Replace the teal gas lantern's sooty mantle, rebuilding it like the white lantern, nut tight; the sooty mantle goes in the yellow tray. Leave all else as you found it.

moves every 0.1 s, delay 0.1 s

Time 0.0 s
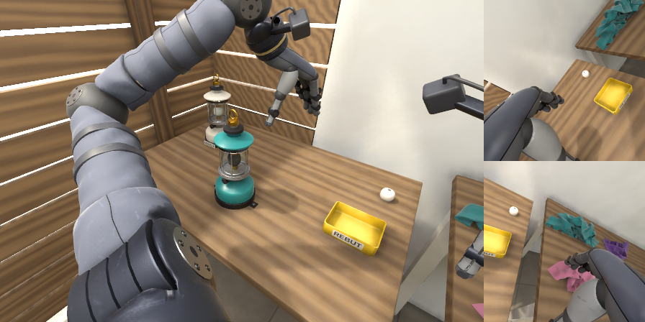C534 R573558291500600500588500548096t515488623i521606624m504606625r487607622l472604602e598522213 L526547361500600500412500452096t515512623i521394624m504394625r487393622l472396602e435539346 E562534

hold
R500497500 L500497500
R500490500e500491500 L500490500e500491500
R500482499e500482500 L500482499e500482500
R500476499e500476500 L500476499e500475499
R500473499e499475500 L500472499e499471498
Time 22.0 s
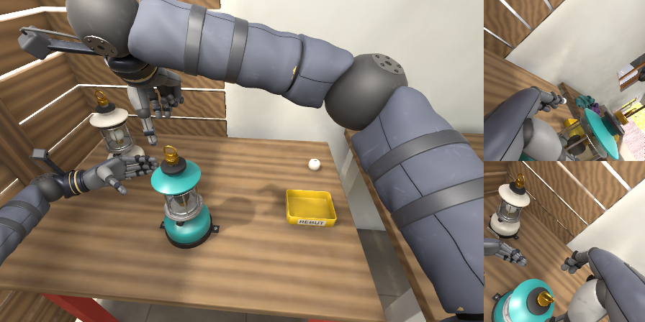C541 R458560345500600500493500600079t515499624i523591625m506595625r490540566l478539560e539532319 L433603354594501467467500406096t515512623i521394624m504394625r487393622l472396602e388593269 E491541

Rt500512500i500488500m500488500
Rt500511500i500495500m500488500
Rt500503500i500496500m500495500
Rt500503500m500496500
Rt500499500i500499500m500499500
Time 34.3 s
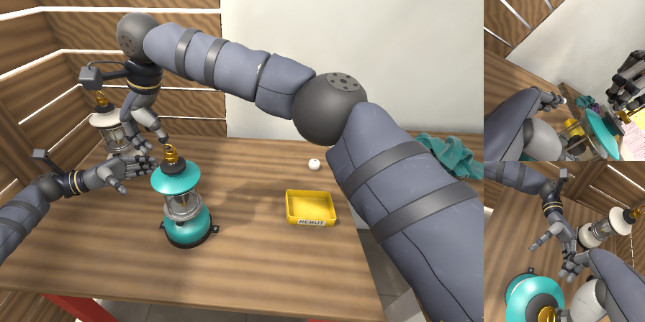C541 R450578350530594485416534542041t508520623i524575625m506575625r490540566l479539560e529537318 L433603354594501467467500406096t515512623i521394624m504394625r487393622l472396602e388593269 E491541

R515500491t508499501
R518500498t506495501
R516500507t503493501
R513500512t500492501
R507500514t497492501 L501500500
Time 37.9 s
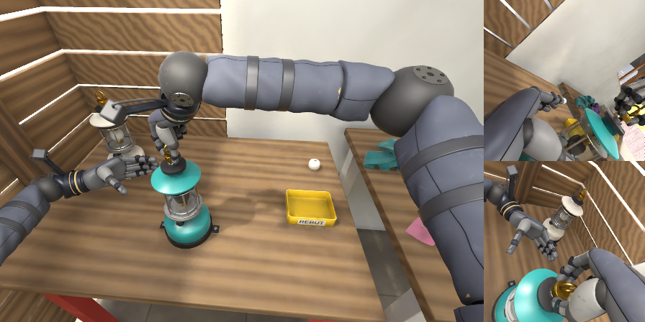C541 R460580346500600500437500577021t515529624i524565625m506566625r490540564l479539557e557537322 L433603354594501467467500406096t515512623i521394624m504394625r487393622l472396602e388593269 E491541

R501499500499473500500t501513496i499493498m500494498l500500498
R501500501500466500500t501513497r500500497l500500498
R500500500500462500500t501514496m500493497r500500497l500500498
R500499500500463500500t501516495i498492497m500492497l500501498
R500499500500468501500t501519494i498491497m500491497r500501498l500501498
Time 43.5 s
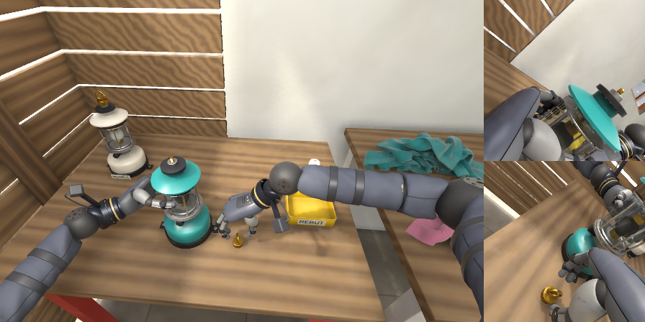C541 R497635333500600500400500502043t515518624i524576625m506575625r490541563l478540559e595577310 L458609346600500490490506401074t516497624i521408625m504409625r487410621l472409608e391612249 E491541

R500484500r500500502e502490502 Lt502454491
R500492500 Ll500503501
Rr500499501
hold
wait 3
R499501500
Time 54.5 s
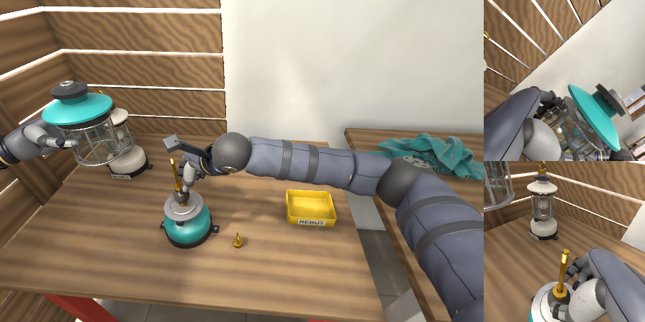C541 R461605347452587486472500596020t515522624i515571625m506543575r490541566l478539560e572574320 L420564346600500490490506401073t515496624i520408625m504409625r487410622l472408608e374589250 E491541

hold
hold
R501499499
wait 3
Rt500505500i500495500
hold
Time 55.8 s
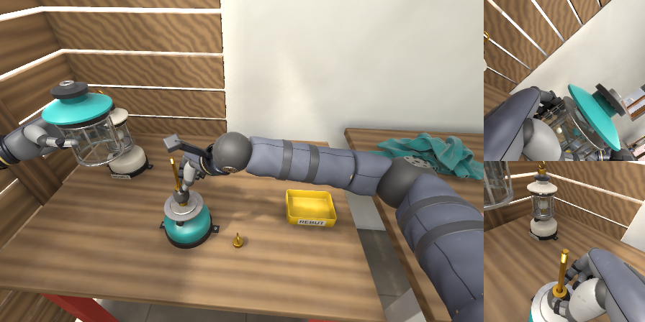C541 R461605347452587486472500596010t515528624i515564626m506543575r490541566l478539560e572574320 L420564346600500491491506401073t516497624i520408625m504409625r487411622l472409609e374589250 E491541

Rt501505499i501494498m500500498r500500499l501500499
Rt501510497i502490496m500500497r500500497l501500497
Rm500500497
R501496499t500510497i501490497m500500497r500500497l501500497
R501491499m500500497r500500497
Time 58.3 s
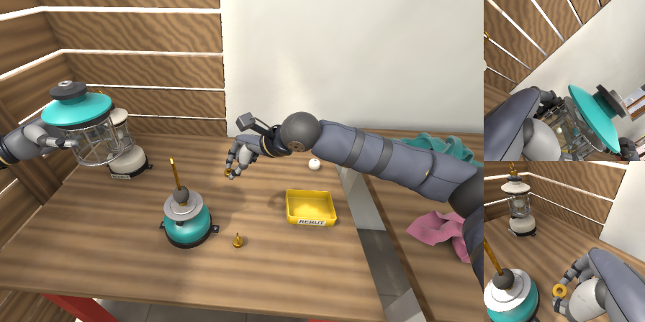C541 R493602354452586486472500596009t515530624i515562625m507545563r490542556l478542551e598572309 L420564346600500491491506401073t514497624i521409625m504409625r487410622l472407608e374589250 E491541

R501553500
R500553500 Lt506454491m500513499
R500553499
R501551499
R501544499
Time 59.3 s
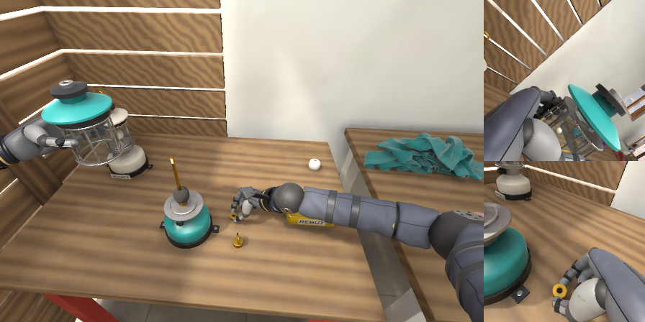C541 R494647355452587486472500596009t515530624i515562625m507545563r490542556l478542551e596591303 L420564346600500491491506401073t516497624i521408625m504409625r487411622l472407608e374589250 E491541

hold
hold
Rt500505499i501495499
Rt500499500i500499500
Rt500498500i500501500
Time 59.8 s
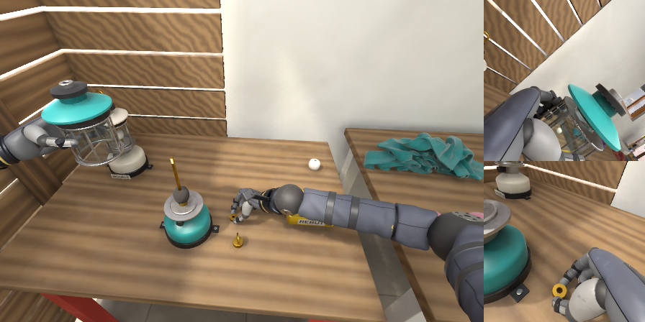C541 R494648355452587486472500596009t515530624i515563625m507545563r490542556l478542551e596592303 L420564346600500491491506401073t516497624i521408625m504409625r487411622l472407608e374589250 E491541

Rt500497500i500502500 Lt503454491l500499500
Rt500496500i500504500
Rt500492500i500509500m500500502r500499502l500499501
Rt500483500i500518500m500499505r501497503l501497503 Ll500498499
Rt499483500i500518499m500500506r500499506l501498505 Ll500503501
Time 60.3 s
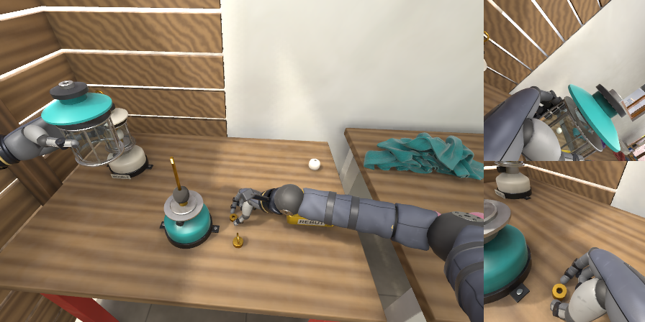C541 R494648355452587486472500596020t516523624i515570625m507545564r490541557l478541552e596592303 L420564346600500491491506401073t515497624i521408625m504409625r487410622l472406607e374589250 E491541

Rt499487500i500515499m500500506r500500504 Lt504455491l500507503
R501500500t500496500i500503500m500500506r500499503l500500502
R501496500i500496501r500500502l500500502 Ll500504501
R501489500t500501500r500500502 Ll501502500
R498478499t500504500i500496500r500500502
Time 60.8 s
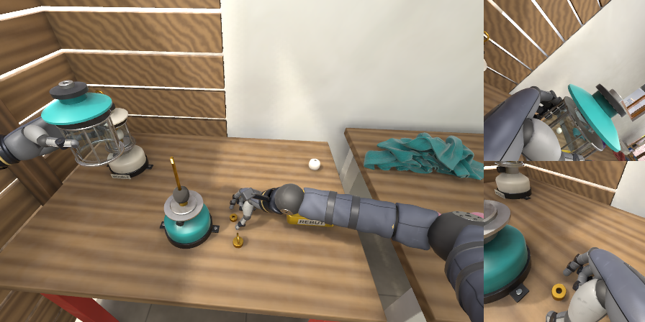C541 R494647355452587486472500596040t516509624i515583626m507544573r490540563l478539557e596591302 L420564346600500490490506401073t515497624i521409625m504409625r487411622l472409608e374589250 E491541

R494466499r500500502l501500502 Lr501507500l501503501
R490455499r500500502
R487448498t500502500m500500501
R485446497l500500501e493477515
R484447498
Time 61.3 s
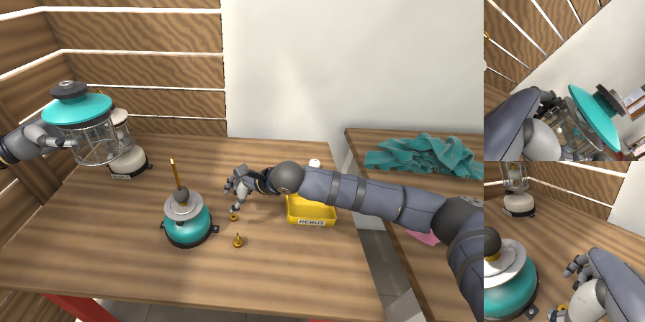C541 R490625354452587486472500596034t515513624i515580625m507544574r490540566l479539559e596585306 L420564346600500490490506401073t515497624i521409625m504409625r488411622l472409608e374589250 E491541

R482456497
R478469494
R471484492
R464497490
R462506489e468505511
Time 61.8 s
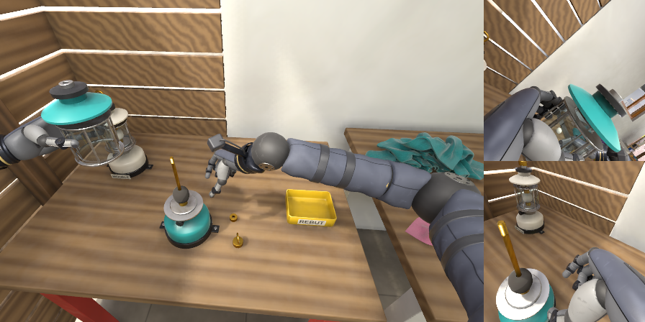C541 R477609352452587486472500596034t515513624i515580625m507544574r490540566l479539560e587578314 L420564346600500490490506401073t515497624i521409625m504409625r488411622l472409608e374589250 E491541

R465508489
R472506491 Lm501513499l500502501
R480504493
R488502496
Lr500506500l500499500
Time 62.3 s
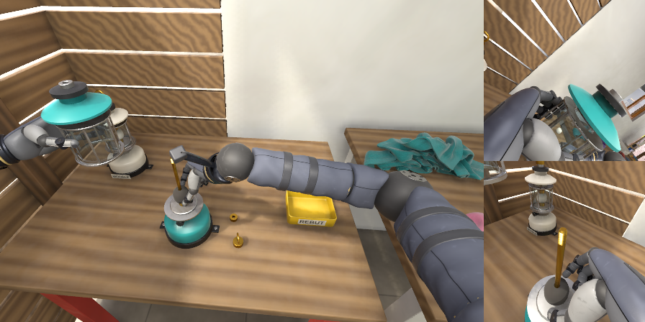C541 R462612347452587486472500596034t515513624i515580625m507544574r490540566l479539560e573581317 L420564346600500490490506401073t515497624i521409625m504409625r488411622l472408608e374589250 E491541

R500500499
hold
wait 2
Rt500505500i500495500
hold
Ri500495500
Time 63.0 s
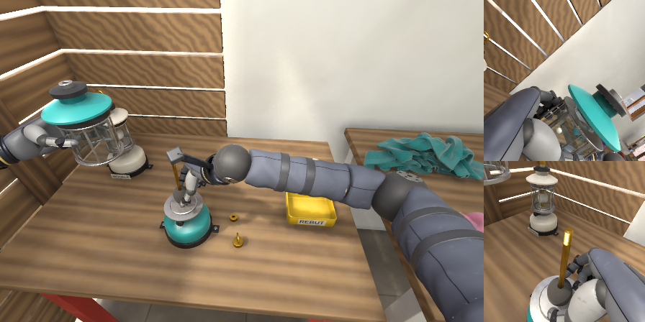C541 R461612347452587486472500596032t515514624i515579625m507544574r490540566l479539560e571581318 L420564346600500491491506401073t515497624i521409625m504409625r487411622l472407608e374589250 E491541

Rt500504500i500495500
Ri500495500
Rt500504500i500495500
Rt500502500i500498500
Rt500505499i500495499m500500497r500501498l500500498
R500496499r500500497l501500497
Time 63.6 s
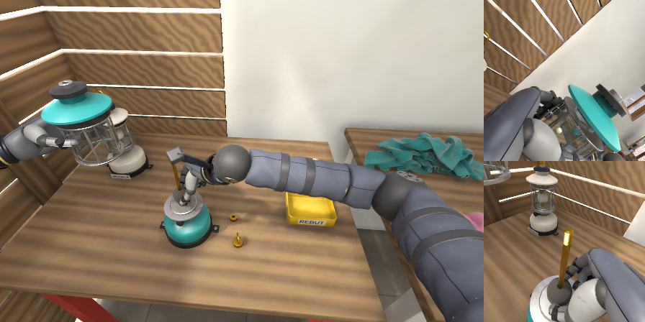C541 R461612347452587486472500596024t516519625i515572626m507544574r490540566l479539560e571581318 L420564346600500490490506401073t515497624i521409625m504409625r487411622l472407608e374589250 E491541

R500491499t500507499i501493499m500500497r500500497
R500481499i501494499m500500497r500500497l501500497
R501472499m500500497r500500497
R501463499m500500497l500501498e499479506
R500456500e498475507
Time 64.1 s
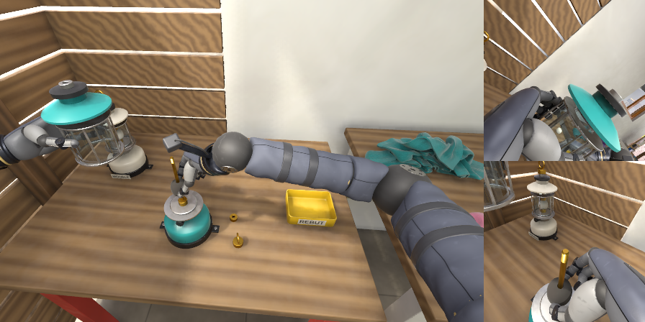C541 R461603347452587486472500596023t515520624i515572625m507544569r490540561l479539555e571578319 L420564346600500490490506401073t515497624i521409625m504409625r487411622l472407608e374589250 E491541

R500452499m500500498r500501499l500501499e496473507
R500452499e496475506
R500455499500499500500e495475505
R501460500r499501499e494476504
R504470501
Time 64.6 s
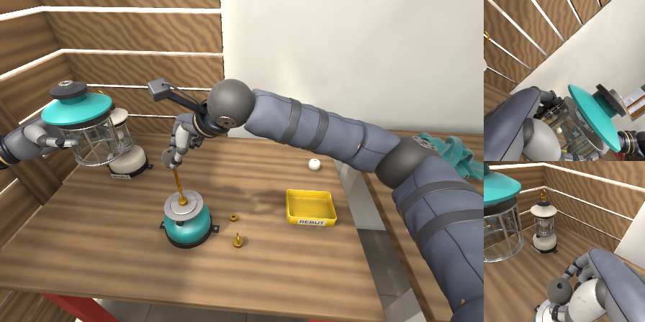C541 R461579347452587486471500596023t515520624i515572625m507544567r490541560l479540554e569565322 L420564346600500490490506401073t515497624i521409625m504409625r487411622l472407608e374589250 E491541

R510482502
R521492505
R534498508
R544507510
R548517509
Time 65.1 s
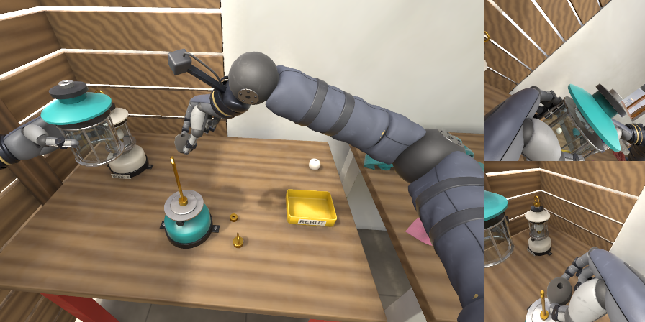C541 R472573350452587486471500596023t515520624i515572625m507544567r490541559l479541554e575561321 L420564346600500491491506401073t515497624i521409625m504409625r487411622l472407608e374589250 E491541

R549525507
R548528506e546513476
R548529506
R548530506
R548530506
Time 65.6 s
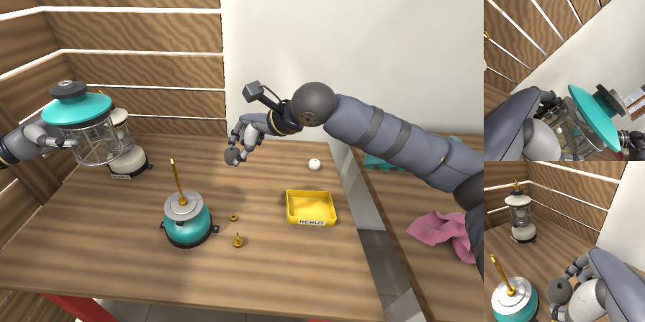C541 R497587354452586486471500596023t515520624i515572625m507544567r490541559l479541554e598568310 L420564346600500491491506401073t515497624i521409625m504409625r487411622l472407608e374589250 E491541

R548530506
R548530506
R549530506
R549529506
R548530506e522495473
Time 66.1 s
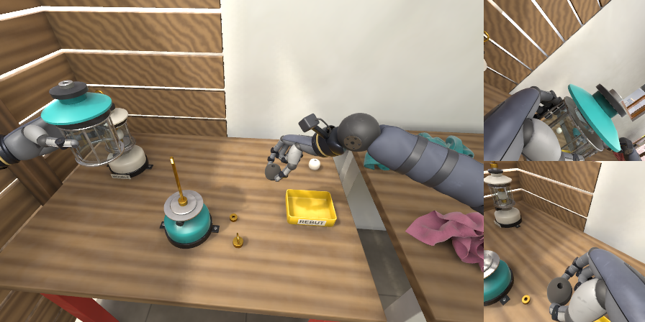C541 R520601357452586486471500596023t515520624i515572625m507544567r490541559l479541554e616572294 L420564346600500491491506401073t515497624i521409625m504409625r487411622l472407608e374589250 E491541

R546531506 Li499527498l500499499
R544534506
R538537505
R533539504
R525534504
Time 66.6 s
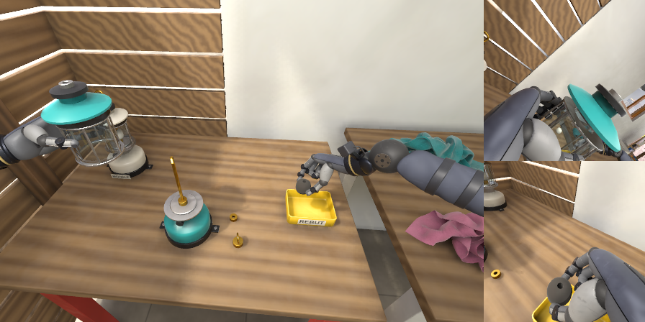C541 R545621361452586485471500596023t515520624i515572625m507544567r490541559l479541554e625571282 L420564346600500491491506401073t515497624i520409625m504409625r487411622l472408608e374589250 E491541

R516524502
R508513501
hold
hold
hold
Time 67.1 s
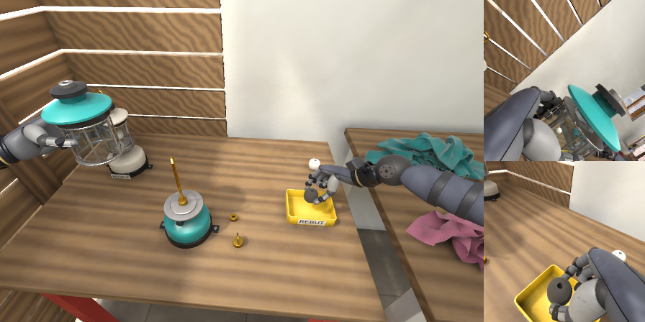C541 R552630362452586486471500596023t515520624i515572625m507544567r490541559l479541554e625574280 L420564346600500491491506401073t515497624i520409625m504409625r487411622l472408608e374589250 E491541

hold
R502506498
R504514497 Lt503454491l499499500
R504524497
R502529498
R501526499 Lr501506500l500498499
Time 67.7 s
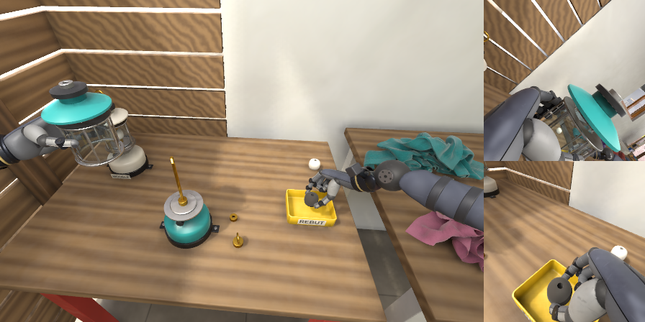C541 R553636361452586485471500596023t515520624i515572625m507544567r490541559l479541554e625575280 L420564346600500491491506401073t515497624i520409625m504409625r487411622l471407608e374589250 E491541

R500517499
R501507500
hold
hold
R500500499
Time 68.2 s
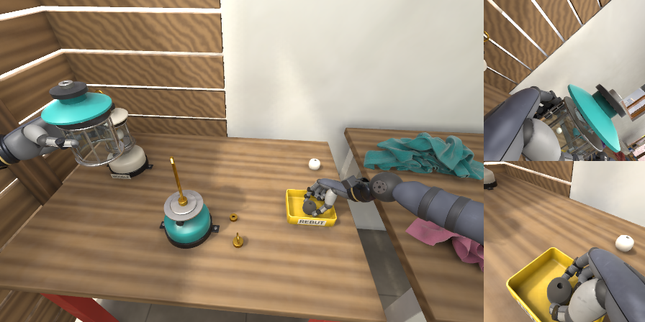C541 R553644361452586485471500596023t515520624i515572625m507544567r490541559l479541554e623579280 L420564346600500491490506401073t515497624i520409625m504409625r487411622l472406608e374589250 E491541

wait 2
Rt501505499i500495499
Rt500502500i500498500
Rt500499500i500501500
Rt500498500i501502500
Rt500497500i500503500
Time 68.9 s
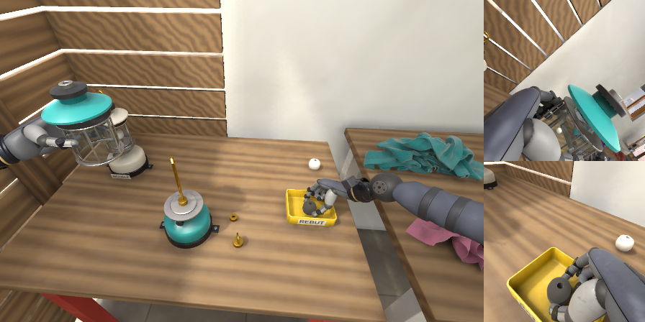C541 R553644361452587486471500596024t515519624i515572626m507544567r490541559l479541554e623579280 L420564346600500490490506401073t515497624i520409625m504409625r487411622l472406608e374589250 E491541

Rt500496500i500504500
Rt500495500i500506500m500500503r500500502l500500502
Rt500497500i500505500m500499505l500500503
Rm500500506
Rr500500502
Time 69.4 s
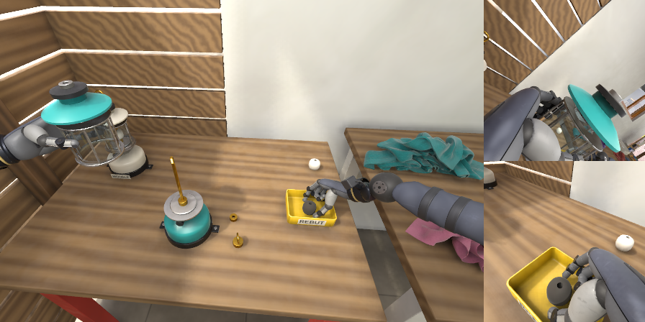C541 R553644361452587485471500596033t515514624i515579626m507544569r490541561l478540555e623579280 L420564346600500490490506401073t515497624i520409625m504409625r487411622l472406608e374589250 E491541

R500498500m499500503l500500502
R500493500r500500502
R500485500r500500502
R500474499r500500502l501499501
R501466500500501500500
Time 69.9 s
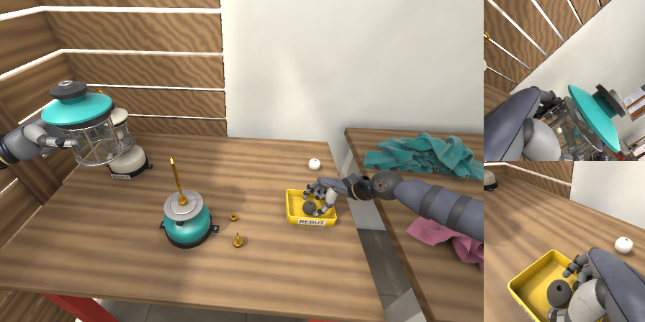C541 R553642361452587485471500596033t515513624i515580626m506543574r490541563l478540558e624578280 L420564346600500490490506401073t515497624i520409625m504409625r487411622l472406607e374589250 E491541

R502466504500502500500r500499501
R504473510500504500500r500499501l500499501
R506484520500508500500e497494508
R509492529500512500500
R512496538500515500500
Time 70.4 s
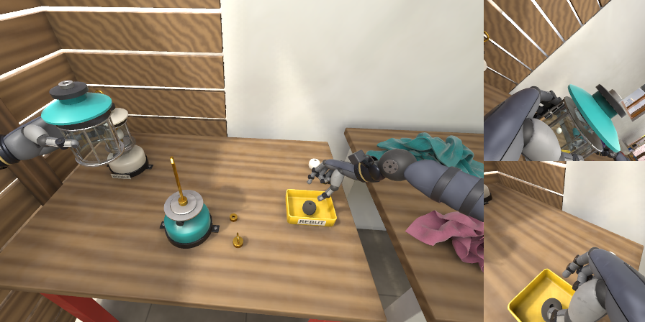C541 R554627366451587489478500597033t515513624i515580626m506543574r490540566l478539560e625573280 L420564346600500491491506401073t515497624i520409625m504409625r487411622l472406607e374589250 E491541

R515498544500517500500
R515498547500519500500
R515497547501519500500
R514497546501519500500
R514498545500519500500
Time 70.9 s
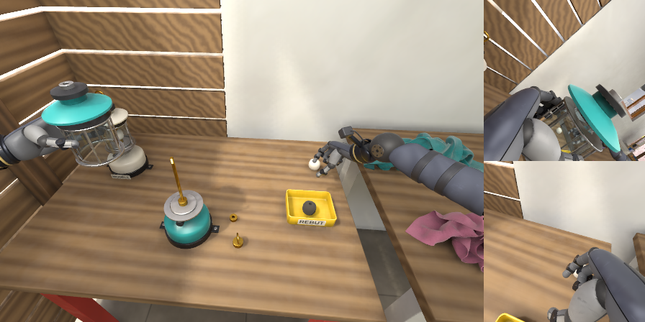C541 R561625390450586504508500600033t515513624i515580626m506543574r490540566l478539560e617576290 L420564346600500491491506401073t514497624i520409625m504409625r487411622l472406607e374589250 E491541

R513499542500517499500
R512501537500515499500 Lt505454491i501527499r500506500l499498499
R509507528501512500500
R506514518501508500500e485503512
R503517509501504499500
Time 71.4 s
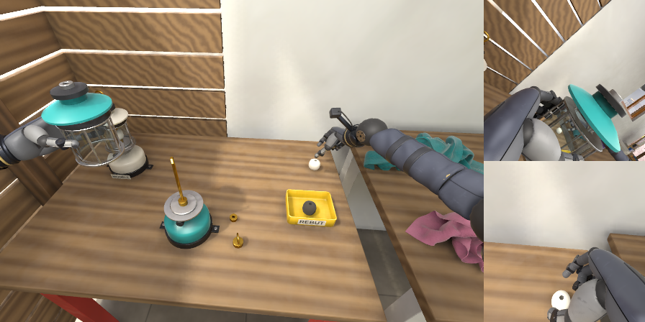C541 R567626411453586518536501593033t515513624i515580626m506543574r490540566l478539560e605578302 L420564346600500491491506401073t515497624i521409625m504409625r487411622l471406607e374589250 E491541

R502514503
R501508500
R501503499
hold
hold
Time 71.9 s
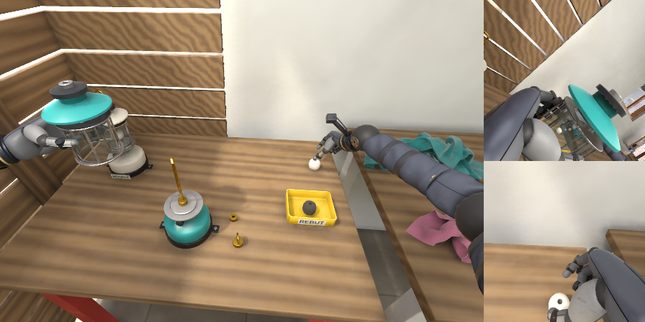C541 R568632413454587520539500592033t515513624i515580626m506543574r490540566l478539560e602579304 L420564346600500491491506401073t515497624i521409625m504409625r487411622l472406607e374589250 E491541

hold
R501506498
R502514497
R502521497
R501523499
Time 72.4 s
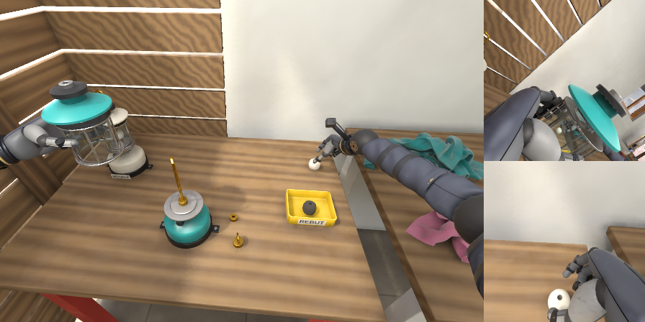C541 R569636413454587520539500592033t515513624i515580626m506543574r490540566l478539560e602581303 L420564346600500491491506401073t515497624i521409625m504409625r487411622l471406607e374589250 E491541

R500522499
R500517500
R500510499
hold
hold
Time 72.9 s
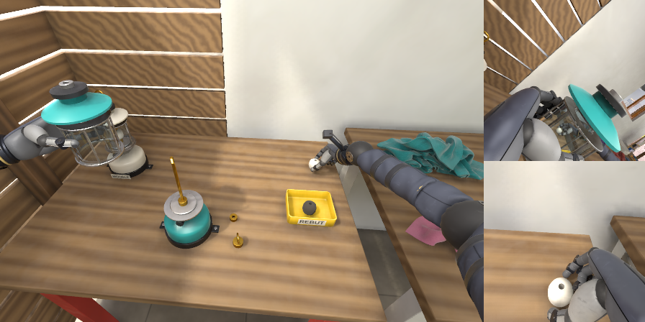C541 R569644412454587520539500592033t515513624i515580626m506543574r490540566l478539560e599585304 L420564346600500491491506401073t515497624i521409625m504409625r487411622l471406607e374589250 E491541

hold
R501499500t500505500i500495500
hold
Rt500505500i500495500 Li499527498l501498499
Rt500504500i500495500
Rt500504500i500495500 Ll501504501
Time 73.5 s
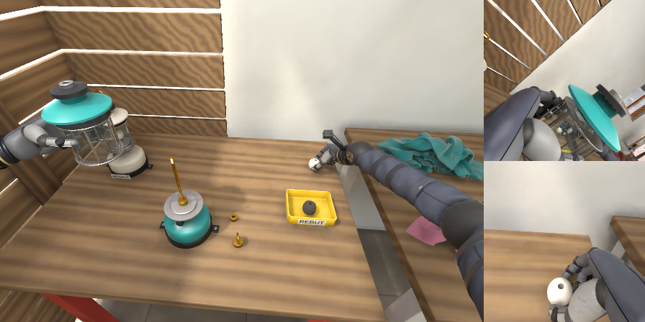C541 R569644413454587520539500592026t515518624i515575626m506543574r490540566l478539560e599585304 L420564346600500490490506401073t515497624i520409625m504409625r487411622l472405607e374589250 E491541

Rt500504500i500494500
Rt500501500i500497500 Ll499501501
Rt500505499i500494499m500500498r500500498l501501498
R500497499m501500497r500500497
R500492499t500508499i500493499m501500497r500500497l501500497 Lr501506500l500502501
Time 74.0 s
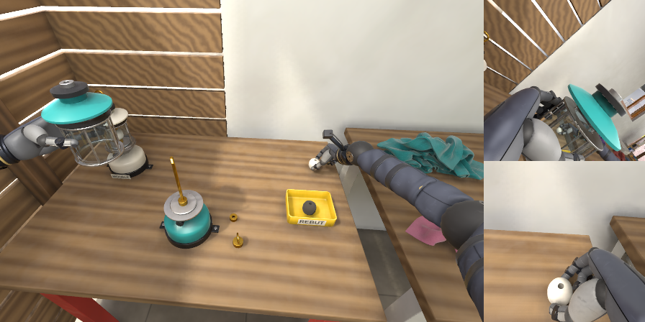C541 R569644413454587520539500592023t515520624i515572626m506543573r490540565l479539559e599585304 L420564346600500490490506401073t516497624i520409625m504409625r487411622l472407608e374589250 E491541

R501482500m500500497r500500497l500500497
R501471500m500500497r500500497
R497464497t501506499m500500497r500501498l500501498 Lt502454492l501500500
R492461494500499500500e513483496
R482463489500496500500i501492498m500501498r500501499l500501498e512484497
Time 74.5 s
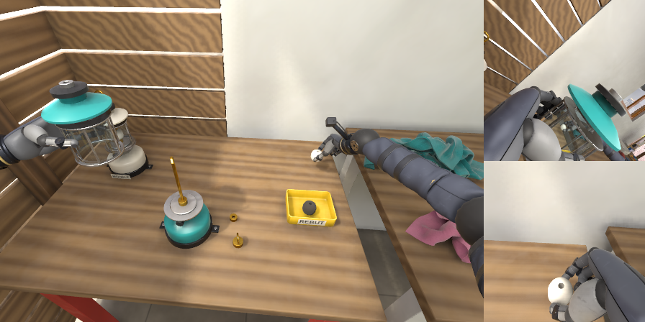C541 R568634412454587520539500592022t515521624i515572626m507543569r490540561l478540555e603581303 L420564346600500490490506401073t516497624i520409625m504409625r487411622l472408608e374589250 E491541

R472468483499493500500e510488496
R464473478499491500500e508491496 Lt503454491l499500500
R459473476500491501500
R458473474500490501500
R457473474500490500500
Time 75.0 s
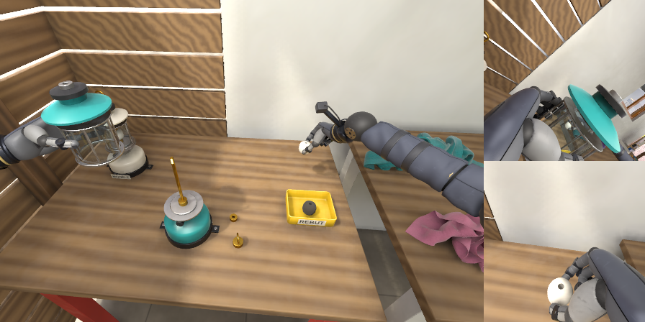C541 R551616402452587514527500596023t515520624i515571625m507544567r490541560l478541553e608575301 L420564346600500490490506401073t514497624i520409625m504409625r487411622l472407608e374589250 E491541

R458472474500490500500
R458472474500490500500
R457473474499490500500e495491507
R457473475500490500500e492489510
R457473475500490500500t499507499i501494499r500501499
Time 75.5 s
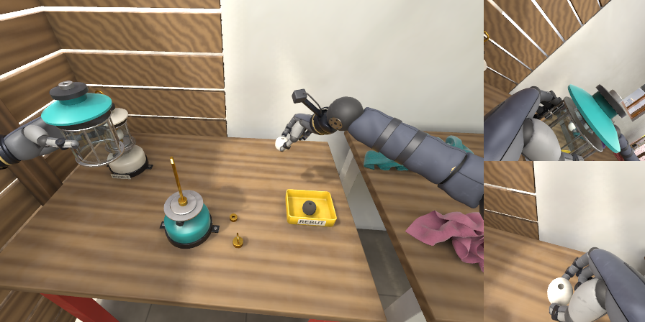C541 R528601388451587505509500600023t515520624i515571625m507544567r490541560l478541553e607571303 L420564346600500490490506401073t514497624i520409625m504409625r487411622l472407608e374589250 E491541

R458473474499490501500
R457472474499490501500
R458472475500490500500
R457472474500490500500 Lt505454491i501526499
R458472474500490500500
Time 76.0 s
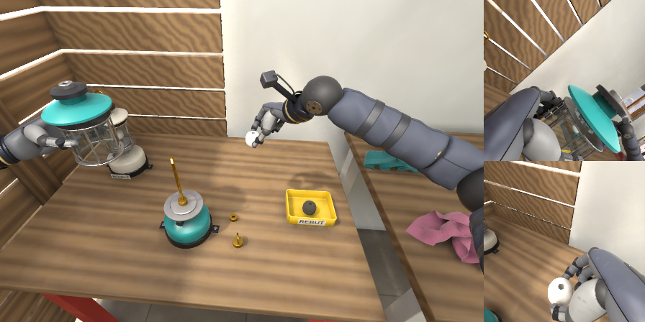C541 R505587374450587496491500600023t514520624i515571625m507544567r490542559l478541553e600567309 L420564346600500490490506401073t514497624i520409625m504409625r487411622l472407608e374589250 E491541

R458473474500490500500e477486515
R457473474500491500500
R457476474500492501500
R456480473500493501500t502507499
R455487473500495500500
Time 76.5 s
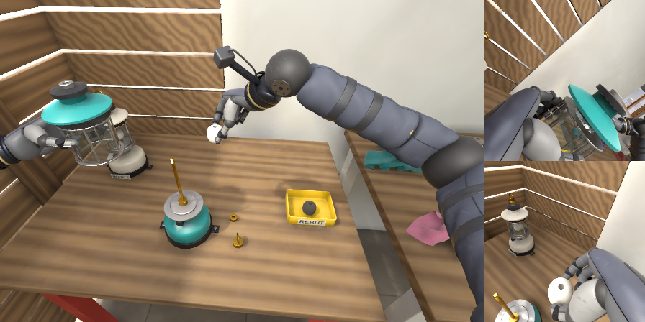C541 R482574360451586487475500597023t514520624i515571625m507544567r490542559l478541553e586561317 L420564346600500490490506401073t515497624i521409625m504409625r487411622l472407608e374589250 E491541

R455494473500497500500
R461499475e471495508
R471501481e478496505
R483504488e485498503
R493507494
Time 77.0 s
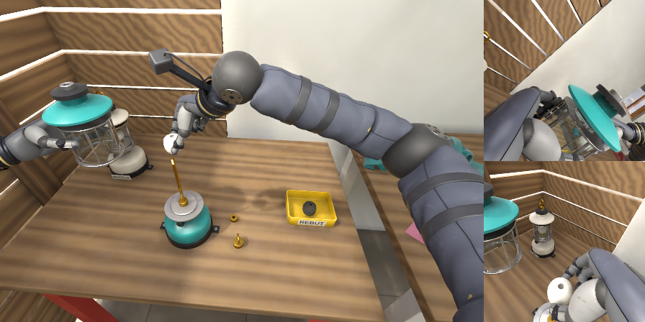C541 R464572348452587486471500596023t515520624i515571625m507544567r490542559l478541553e570559322 L420565346600500490491506401073t515497624i521409625m504409625r487411622l472407608e374589250 E491541

R498507498
R500503500
hold
hold
hold
hold
